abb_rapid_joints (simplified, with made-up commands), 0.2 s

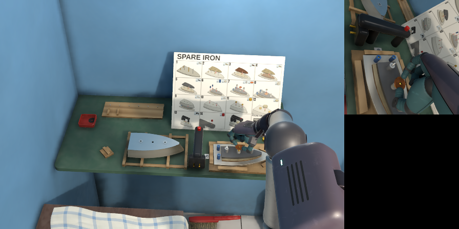R joints 20 14 -32 112 59 47 -94, 423 -244 904, 5 0 -100, 99 10 5, 11, tips 18 28 107, 18 64 109, 7 44 67, -10 41 59, -21 41 53. Torso joints 545. Base. Camera -202 623 2014, 56 -48 -67, -66 -75 0
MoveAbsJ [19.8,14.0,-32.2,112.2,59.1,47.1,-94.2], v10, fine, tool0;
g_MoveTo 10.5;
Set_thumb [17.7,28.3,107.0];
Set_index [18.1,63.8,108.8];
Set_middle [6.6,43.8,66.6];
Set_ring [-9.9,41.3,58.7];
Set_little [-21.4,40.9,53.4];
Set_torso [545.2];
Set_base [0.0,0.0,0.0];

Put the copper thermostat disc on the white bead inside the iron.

MoveAbsJ [19.8,14.2,-32.1,112.3,59.4,46.9,-94.5], v10, fine, tool0;
g_MoveTo 0.0;
Set_thumb [17.5,31.0,105.6];
Set_index [18.7,59.3,106.9];
Set_ring [-10.0,41.4,58.6];
Set_little [-20.9,40.9,53.2];
